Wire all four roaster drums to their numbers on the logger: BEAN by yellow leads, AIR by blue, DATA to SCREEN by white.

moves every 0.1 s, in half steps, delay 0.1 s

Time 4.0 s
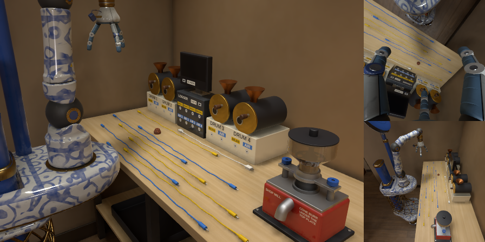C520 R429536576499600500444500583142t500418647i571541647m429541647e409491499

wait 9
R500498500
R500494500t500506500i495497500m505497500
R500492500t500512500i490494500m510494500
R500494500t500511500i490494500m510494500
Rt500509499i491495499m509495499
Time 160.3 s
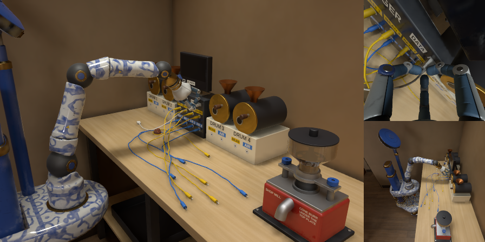C520 R514606604554573541576477439015t500484632i513508632m487507632e404558548

hold
Rt500501500
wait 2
R498498499
R493494495t500497500i503502500m498501500
R481486488500498500500t500494500i505503500m496503500
R468478478500492500500t500495500
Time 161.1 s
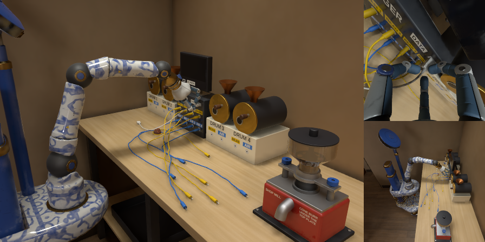C520 R514606604554573541576477439019t500483633i515509633m484509633e404558548

R453474472499480497500
R440476467499468497500
R424480464497458497500m499500500
R411484464497452497500
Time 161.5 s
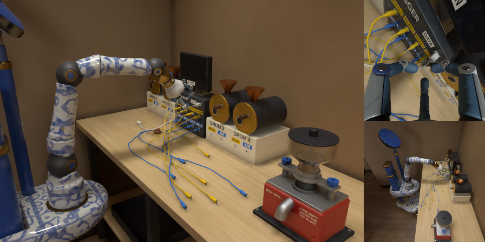C520 R504601599549573548584476451029t500477633i520511633m481512633e397555537

R400494465497448497500
R393502471495444496500
R390512479494442498500e468504431
R391520488494442498500
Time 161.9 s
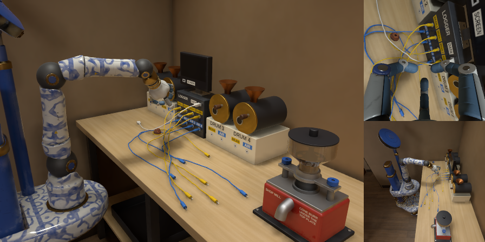C520 R482599592532572561595471486030t500477633i520511633m480511633e387553521

R397528508493444497500
R403534532491444496500
R421538556492446499500
R440538573492448499500
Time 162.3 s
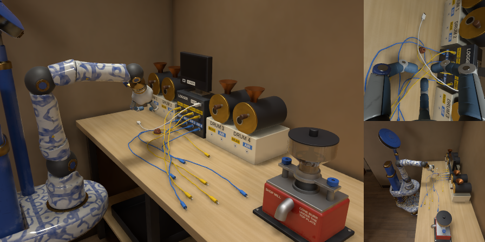C520 R461604592510574566592468521030t500477633i520511633m480511633e384555511

R463536575492454499500
R479532573494464500500
R486534587498478499500
R488540603500492500500
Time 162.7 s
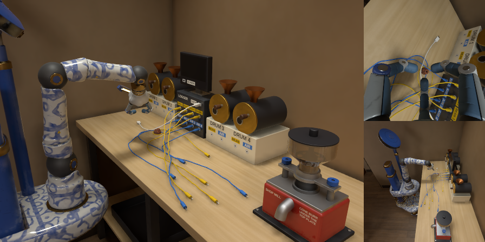C520 R449613609487579560576469557030t500477633i520511633m480511633e390553525

R489544606
R490548598
R492548583
R492546572
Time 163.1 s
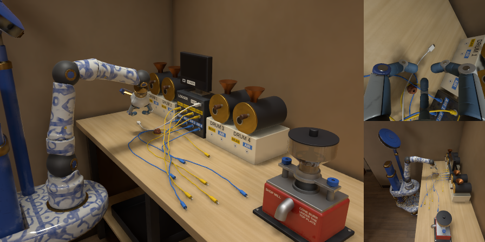C520 R446623631484579559574470560030t500477633i520511633m480511633e395556543

R494546556
R493542543
R497536529
R497528518
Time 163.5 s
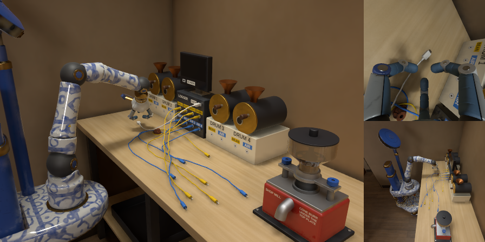C520 R445632643484579559574470560030t500477633i520511633m480511633e397559554

R499516508
R499506502
R500502500
hold
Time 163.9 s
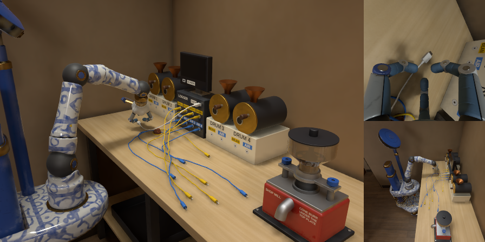C520 R444637646485579560574469559030t500477633i520511633m480511633e397560557

hold
R500500500
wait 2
R497510512500494500500t500503500i497498500m502499500
R495522524500488500500t500505500i495497500m504498500
R495528528500486500500t500505500
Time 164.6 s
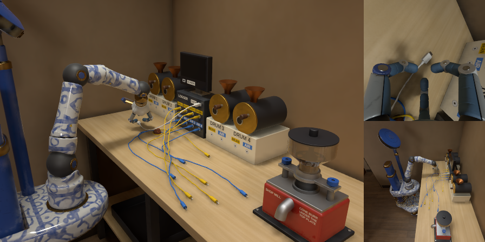C520 R444638647484579559573469561029t500478633i519511633m480511633e398561558

R494528526500488500500t500504500i496498500m504497500e509518536
R495526517500492500500t500499500i499499499m501499500e504514528
R498522510t500501499i496498498m504498498
R500514504t500501500i498499500m502499500
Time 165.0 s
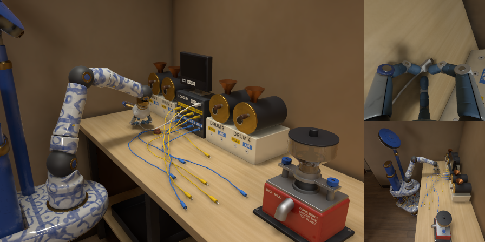C520 R443644653479579557568470567019t500483633i514508633m484509633e400564565

R499508502t500504500i496498500m504498500
Rt500504501i497498501m503498501
R501506503t500504500i496498500m504498500
R501506503t500504500i496497500m504497500
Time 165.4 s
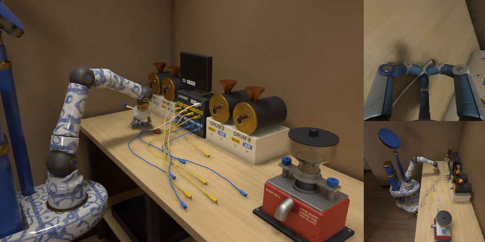C520 R443646653478579557568470567012t500485632i511506633m488507632e400565566

Rt500504500i498499500m504497500
Rt500502498i496498497m503498497
R499506502t500502498i495497496m504497496
hold
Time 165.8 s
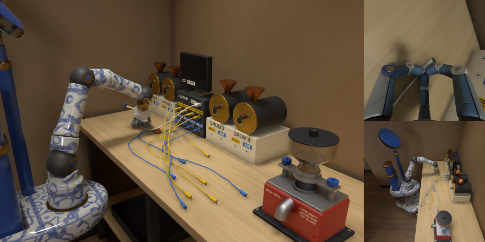C520 R443646653479579558568470567007t500488633i510505633m491506633e401565566

Rm502498498
R500502500t500502498i497498499m503498498
R500490500t500503498m504497497
R500472500t500504498i496498499m505496497
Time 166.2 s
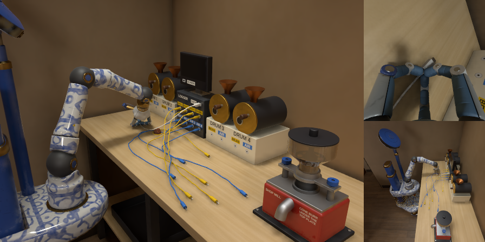C520 R443646653478579557568470567004t500488632i507504630m491506631e401565566

R501454498i495498498
R502442494t500505497i494497496m507495495
R504430491t500506497i494497496m508495494
R506420485t500507496i493497495m509494493
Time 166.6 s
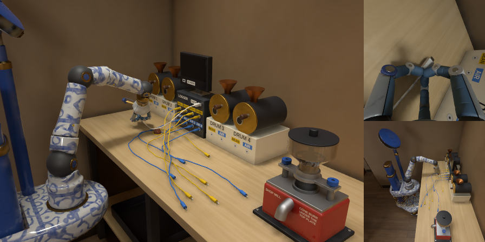C520 R443638653479579558568470567002t500489632i505503630m492505632e399563563

R512410477i493496495
R518406466500502500500t500508495i492496495m510493492
R518420462502512501500i492495494m511493492
R517440464502524501500t500509494i490495493m512492490
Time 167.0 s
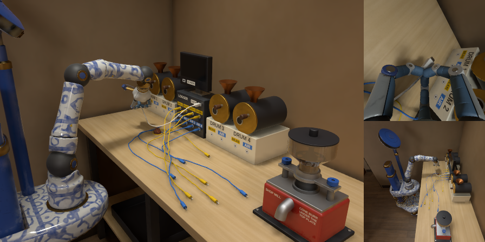C520 R446618648479579558568469566001t500490632i505502630m492506632e399560557

R518452462502536501500i491495494m511493491
R522456457503544499500t500508495m511493492
R523454453504550500500t500509494i490495493m512492490
R530454452504552502500t500510493i489494492m514491489
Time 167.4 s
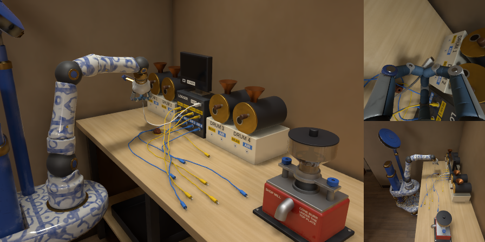C520 R450607639494578563583468547001t500490632i505502630m492506633e394556544

R538452455504554502500t500512492i487493490m515490487
R544452462504554502500
R550456473504554502500t500512491i487493489
R557460482503554503500m516490486
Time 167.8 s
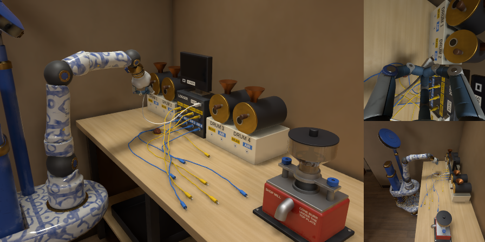C520 R459596630519576563594468510000t500490633i504502631m492505633e391553531

R565466494503554503500
R567474506504554502500
R566480518504554502500
R561484525503550503500e509516579
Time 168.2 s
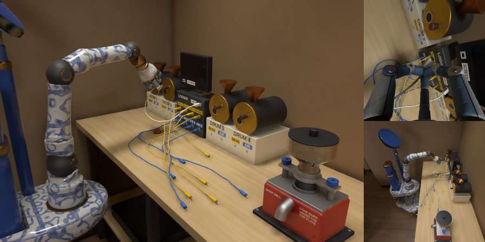C520 R473589628540575552591471471000t500490633i505502631m492506633e392554536

R554492526503542503500e508520581
R543494526504534502500
R535496521503522499500
R525498517t500511492i489494491m514491488
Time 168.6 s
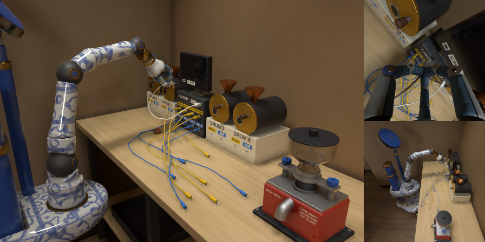C520 R485586632553575539578474443000t500490633i505502631m492506633e394558553

R515500511t500509493i491495493m512492490
R507500505
Rt500509494
R502500501
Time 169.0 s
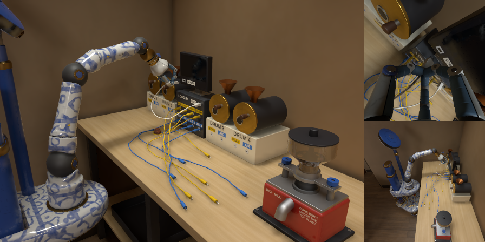C520 R489586635555575537576474440000t500490633i505502631m492505633e397560558

R502500501
hold
hold
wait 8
R506496507503502497500
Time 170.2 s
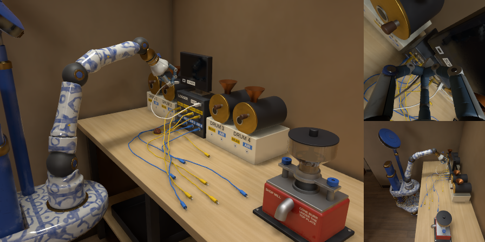C520 R489586635555575537576474440000t500490633i505502631m492506633e397560558

R510492513509502495500
R511490515509502495500
R512490513509504495500
R513498510506502496500
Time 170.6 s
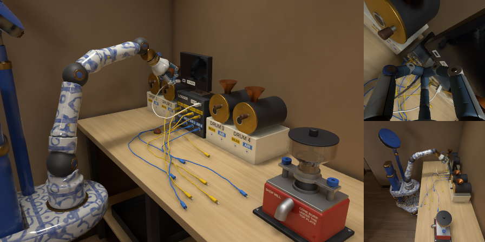C520 R491585637558571540574475438000t500490633i505502631m492506633e397560559

R513504505
R512506503
R508506501
R506506500
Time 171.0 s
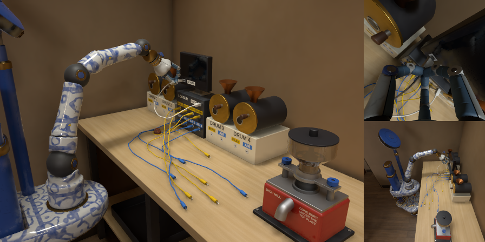C520 R494585639559569541573475437000t500490633i505502631m492506633e398561560

R508506501
hold
R506500502t500510493i489494492m513491489
R505498504t500511491i488494490m515491487
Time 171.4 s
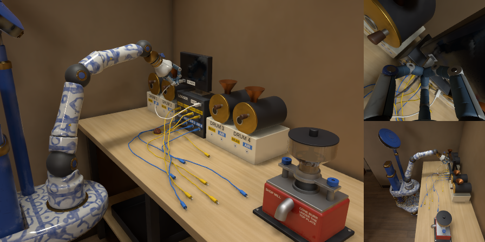C520 R495586639559569541573475437000t500490633i505502631m492505633e398562561

Rt500513491i487493489m516490486
hold
hold
hold
